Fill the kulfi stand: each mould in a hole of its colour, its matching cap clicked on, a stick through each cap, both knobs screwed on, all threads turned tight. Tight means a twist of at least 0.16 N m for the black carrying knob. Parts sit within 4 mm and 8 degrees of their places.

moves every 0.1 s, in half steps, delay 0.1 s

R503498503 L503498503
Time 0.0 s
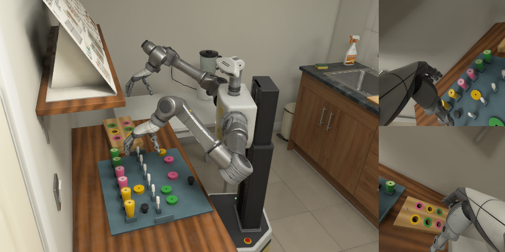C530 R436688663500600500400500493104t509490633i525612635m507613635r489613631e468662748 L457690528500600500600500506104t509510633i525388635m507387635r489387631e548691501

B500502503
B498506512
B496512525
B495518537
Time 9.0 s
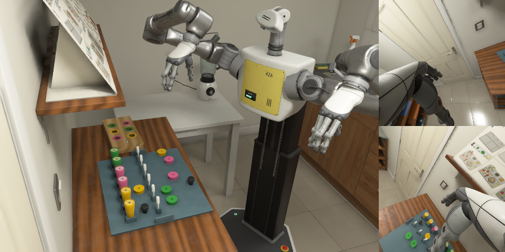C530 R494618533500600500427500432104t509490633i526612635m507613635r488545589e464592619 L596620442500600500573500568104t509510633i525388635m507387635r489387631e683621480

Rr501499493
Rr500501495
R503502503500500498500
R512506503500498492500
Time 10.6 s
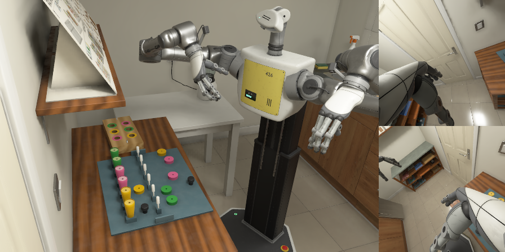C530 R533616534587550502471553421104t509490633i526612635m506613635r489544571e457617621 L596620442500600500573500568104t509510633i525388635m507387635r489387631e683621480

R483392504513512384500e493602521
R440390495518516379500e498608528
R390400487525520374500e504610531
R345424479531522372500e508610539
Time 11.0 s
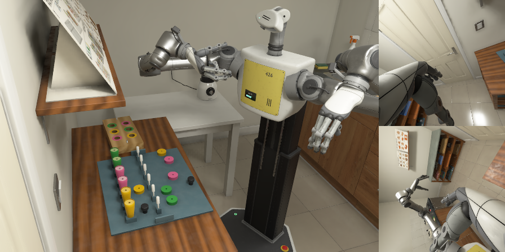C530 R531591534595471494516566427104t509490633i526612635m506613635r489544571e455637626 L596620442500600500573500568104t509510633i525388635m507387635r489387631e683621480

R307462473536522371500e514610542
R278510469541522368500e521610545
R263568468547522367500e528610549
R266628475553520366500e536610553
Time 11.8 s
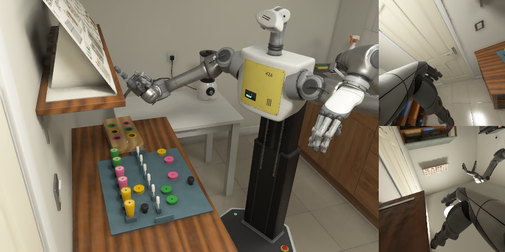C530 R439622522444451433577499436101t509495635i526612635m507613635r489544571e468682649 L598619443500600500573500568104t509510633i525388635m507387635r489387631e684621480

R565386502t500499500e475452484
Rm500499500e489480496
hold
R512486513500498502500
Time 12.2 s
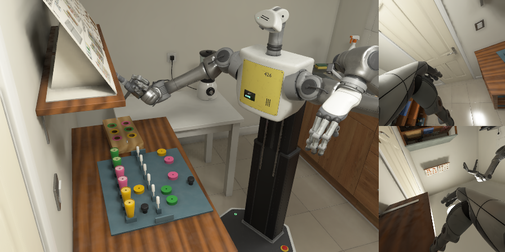C530 R444612521456436437578507438104t509490633i526611635m506611635r489544571e465677647 L594620441501600501573499568104t509510633i525388635m507387635r489387631e683621480

R508488510 E501499
R505488505 E509484
Rt500501500 E525456
E545422
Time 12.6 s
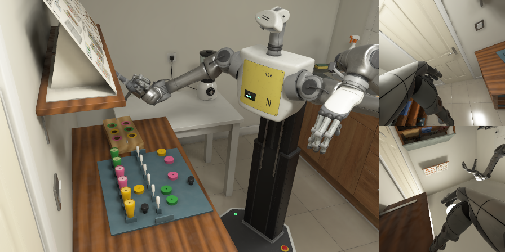C530 R445611522456436437579505439104t509491633i526611635m507611635r489544571e465678647 L596620442500600500573500568104t509510633i525388635m507387635r489387631e684621480

E562394
Rt500502501 E571380
E570382
Rt500503501 E558402
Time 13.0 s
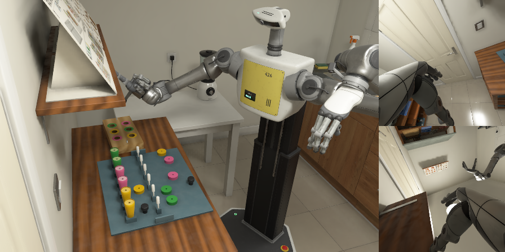C530 R445611522455436438579505439104t509490633i526611635m507611635r489544571e465678647 L595620442500600500573500568104t509510633i525388635m507387635r489387631e684621480

E538436
hold
hold
hold
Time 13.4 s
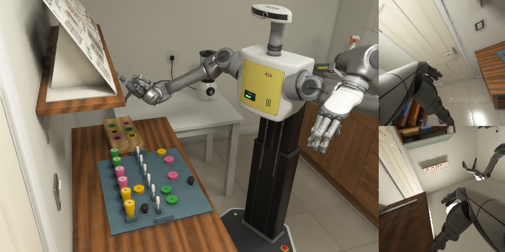C530 R445611522455436438579504439104t509491633i526611635m507611635r489544571e465678647 L595620442500600500573499568104t509510633i525388635m507387635r489387631e684621480

hold
hold
hold
R506506505505502504500
R505520506506502502500t500501500i500501500m500501500
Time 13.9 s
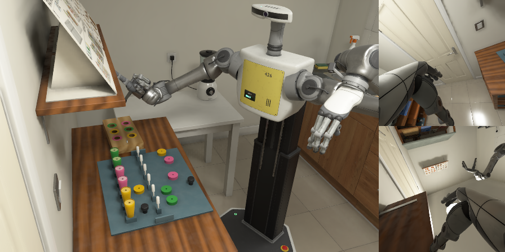C530 R445611522455436438579504439103t509491634i526611635m507611635r489544571e465679647 L595620442500600500573499568104t509510633i525388635m507387635r489387631e684621480

R498538506508504496500t500499500
R488546506507504491500t500497499m500501500
R484548505508504486500
R480546507511506483500
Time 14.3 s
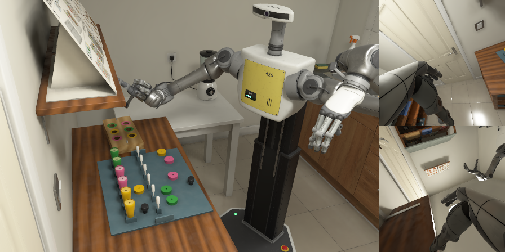C530 R444619523451440436578504437104t509491633i526612635m507612635r489544571e467682649 L596620442500600500573500568104t509510633i525388635m507387635r489387631e683621480

R479536511512506479500
R479526514510506477500
R478522516511508476500
R475524516511508476500
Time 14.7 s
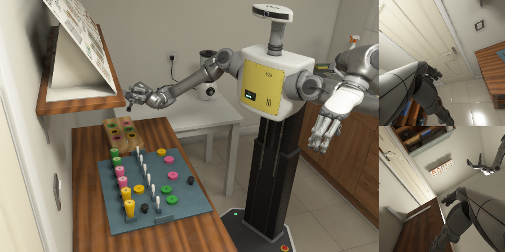C530 R439627525440454435575497434104t509490633i526612635m507612635r489544571e471687650 L596620442500600500573500568104t509510633i525388635m507387635r489387631e683621480

R474526518510508475500
R473526519508508473500
R474526520508508473500
R476526522510510475500
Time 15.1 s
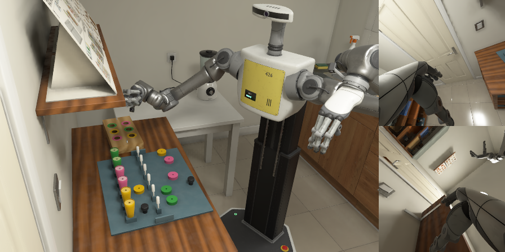C530 R432634528429471436569488429104t509490633i526612635m507612635r489544571e474691651 L596620442500600500573500568104t509510633i525388635m507387635r489387631e683621480

R474528523508510473500
R476530524508510473500
R476530524508510473500
R476530524507510475500
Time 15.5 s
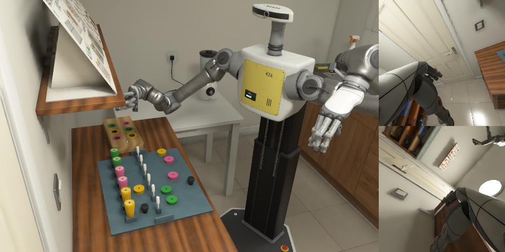C530 R427641532421490440561480423104t509490633i526612635m507612635r489544571e477695651 L596620442500600500573500568104t509510633i525388635m507387635r489387631e683621480

R476532527505510474500
R478532528506510472500
R478532528506510472500
R480532530505510474500
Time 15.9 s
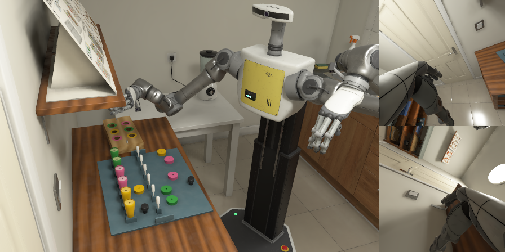C530 R421649538417510445551472418104t509490633i526612635m507612635r489544571e479698651 L596620442500600500573500568104t509510633i525388635m507387635r489387631e683621480

R480534530505510474500
R481534531506512472500
R483534532505512471500e510512493
R483534532504512472500e512512494
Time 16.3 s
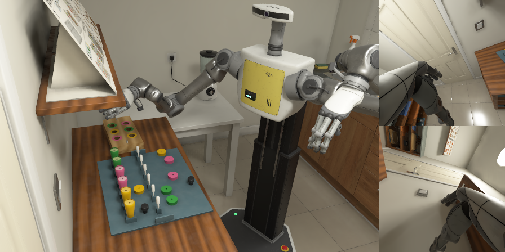C530 R417658544417529453537466414104t509490633i526612635m507612635r489544571e481700652 L596620442500600500573500568104t509510633i525388635m507387635r489387631e683621480

R482534534505512474500e510508497
R483534535505512474500e506506499
R486536535504512472500
R487536536504514472500
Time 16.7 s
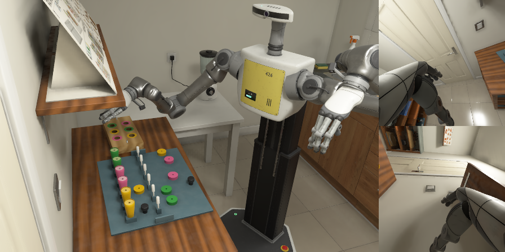C530 R413667551421547461523463410104t509490633i526612635m507612635r489544571e483702652 L596620442500600500573500568104t509510633i525388635m507387635r489387631e683621480

R487534536504514472500
R489534537504514472500
R489534537504514472500
R491536538504514472500
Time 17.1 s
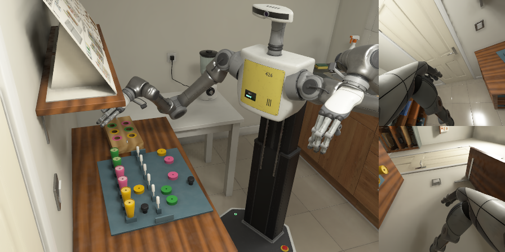C530 R411675559429563470505462408104t509490633i526612635m507612635r489544571e485704653 L596620442500600500573500568104t509510633i525388635m507387635r489387631e683621480

R491536538504514472500
R493534538504514472500
R493532538504514475500
R493534538504514475500
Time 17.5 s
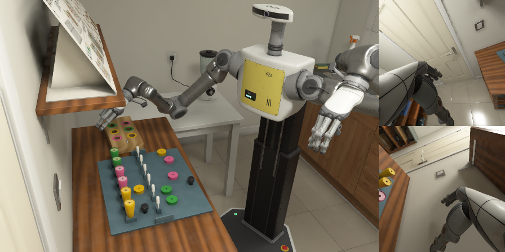C530 R410684567441577478488464407104t509490633i526612635m507612635r489544571e486704655 L596620442500600500573500568104t509510633i525388635m507387635r489387631e683621480

R496534538504516472500
R498532539504516472500
R498532539504516472500e504502495
R498532539502516474500
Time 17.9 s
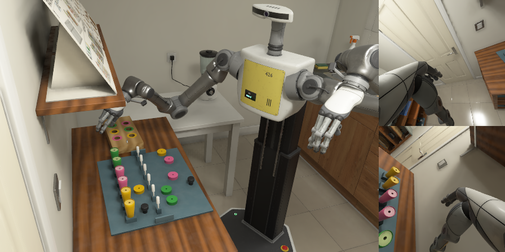C530 R410692575455588486471471409104t509490633i526612635m507612635r489544571e486705656 L596620442500600500573500568104t509510633i525388635m507387635r489387631e683621480

R501530538504516475500
R501530538505516474500
R501528538504518472500
R501528538502518474500
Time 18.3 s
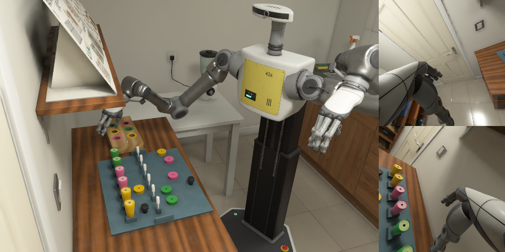C530 R410700583472596492455480413104t509490633i526612635m507612635r489544571e487705656 L596620442500600500573500568104t509510633i525388635m507387635r489387631e683621480

R502528537504516475500
R500526536504516475500
R498522532504516478500
R499516527503512482500
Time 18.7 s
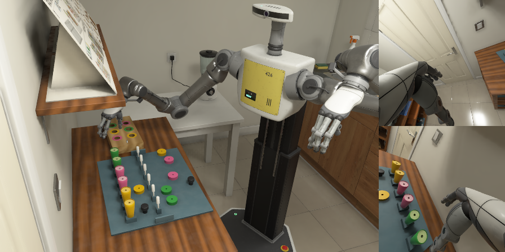C530 R411706591490599497442492419104t509490633i526612635m507612635r489544571e487705657 L596620442500600500573500568104t509510633i525388635m507387635r489387631e683621480

R498512519503508487500
R497508513502506491500
hold
hold
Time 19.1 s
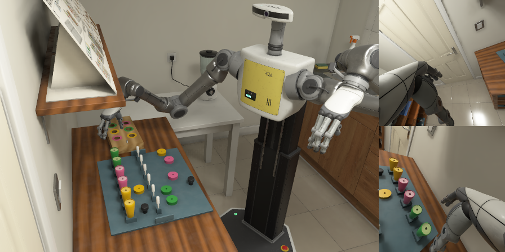C530 R411709595499600499436498423104t509490633i526612635m507612635r489544571e487704657 L596620442500600500573500568104t509510633i525388635m507387635r489387631e683621480

hold
hold
R500498503
R501498506
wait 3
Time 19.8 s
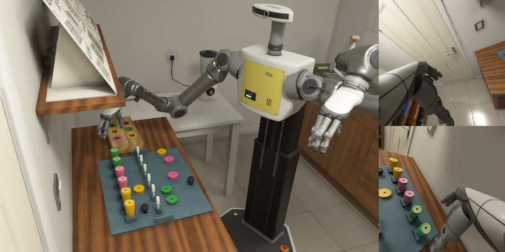C530 R411709595499600499436498423104t509490633i526612635m507612635r489544571e486704658 L596620442500600500573500568104t509510633i525388635m507387635r489387631e683621480

E495508
E483531
E464564
E446597
E434619
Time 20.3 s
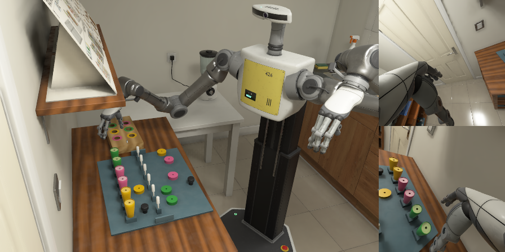C530 R411709595499600499436498423104t509490633i526612635m507612635r489544571e486704658 L596620442500600500573500568104t509510633i525388635m507387635r489387631e683621480

E431625
E437614
E452587
hold
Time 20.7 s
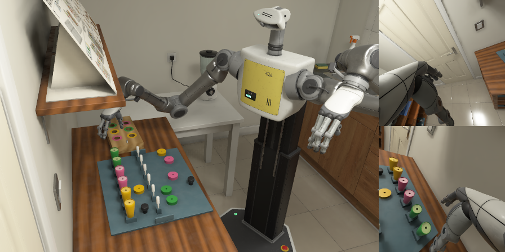C530 R411709595499600499436498423104t509490633i526612635m507612635r489544571e486704658 L596620442500600500573500568104t509510633i525388635m507387635r489387631e683621480

hold
hold
hold
hold
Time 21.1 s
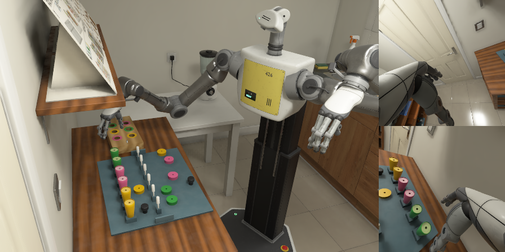C530 R411709595499600499436498423104t509490633i526612635m507612635r489544571e486704658 L596620442500600500573500568104t509510633i525388635m507387635r489387631e683621480

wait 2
R500506502t501505501i500497501m500498500
R498520502500500498500t501509501i500494501m500494500
R498540502t502511501i500491500m500491500
R498556502502498498500t502511500i500490499m500489500
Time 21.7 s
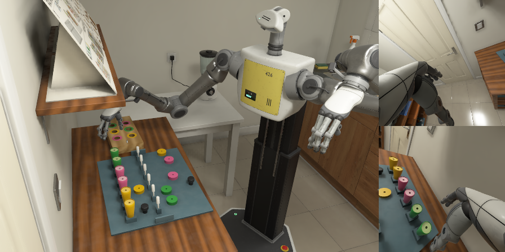C530 R410711595499600499436499423099t509495634i526609636m507610635r489544571e487705657 L596620442500600500573500568104t509510633i525388635m507387635r489387631e683621480

R498564502t502510500i500491499m500489500
R500562502t502510500i500491500m500489500
R502546502t502510500i500490500m500489500
R502526502t501504500i500489500m500489500
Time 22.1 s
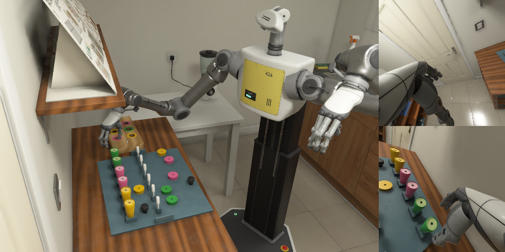C530 R410724595500600500437501422072t512508634i526596635m506596635r489544571e491708658 L596620442500600500573500568104t509510633i525388635m507387635r489387631e683621480

R502512502t501503500i500495500m500495500
Rt500503500i500496500m500496500
hold
Rt500505500i500496500m500496500r500500499
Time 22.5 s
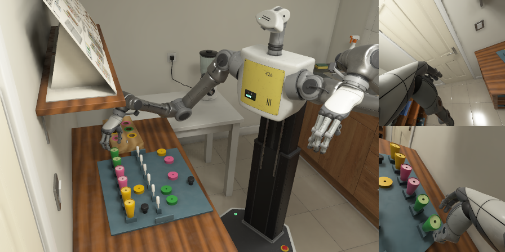C530 R410728595500600500437500422055t513515634i526587635m506586635r489544571e492709658 L596620442500600500573500568104t509510633i525388635m507387635r489387631e683621480

Rt500501500i500499500m500499500r500499500
R502508502
R502520502
R502534502
R502544500t500501500i500498500m500498500e514512491
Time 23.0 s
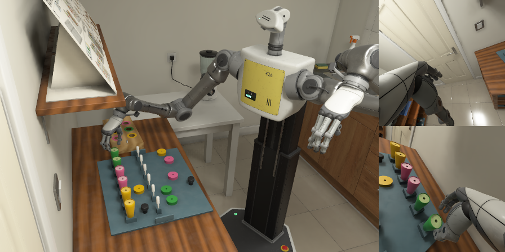C530 R410731595500600500437500422052t513516634i526585635m506585635r489543571e494710659 L596620442500600500573500568104t509510633i525388635m507387635r489387631e683621480

R500538500t501505500i500495500m500495500e512510490
R500526502t501508500i500492500m500491500e508506493
R501512504t502510500i500490500m500490500
Rt501509500i500495500m500495500
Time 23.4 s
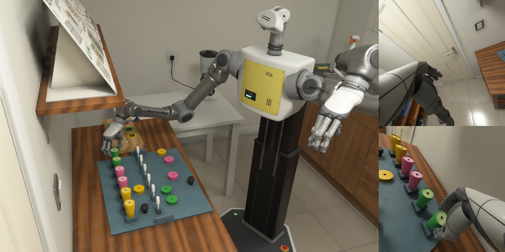C530 R410738595500600500437500422043t514521634i526580635m506580635r489543571e495711657 L596620442500600500573500568104t509510633i525388635m507387635r489387631e683621480

R502498502t501503500i500495500m500496500
Rt500503499i500498500m500497499
Rt501511497i499494498m500493497r500501498
Rt502520495i499491498m500491497r500500497
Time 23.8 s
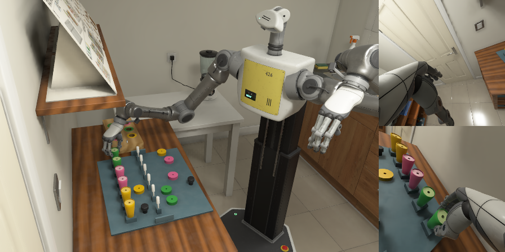C530 R410738595500600500437500422034t514524634i526575636m506574636r489543571e496712658 L596620442500600500573500568104t509510633i525388635m507387635r489387631e683621480

Rt502521495i499491498m500491497r500500497
R502496502t502521495i499490498m500490497r500500497
R502486502t502521494i498489497m500489496r500500497
R500474502t501521494r500500497
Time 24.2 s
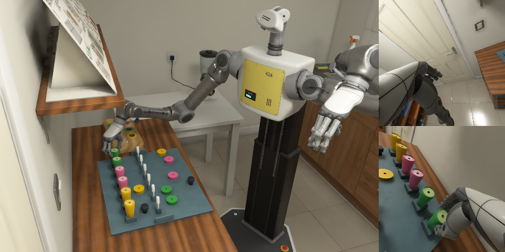C530 R410738595500600500437500422032t515526634i526575635m507574635r489543568e496712658 L596620442500600500573500568104t509510633i525388635m507387635r489387631e683621480

R499460504t501521494r500500497
R497452512t501521494r500501497
R492454535500504500500t501521495r500501497
R487460561500510500500t501521495r500501497
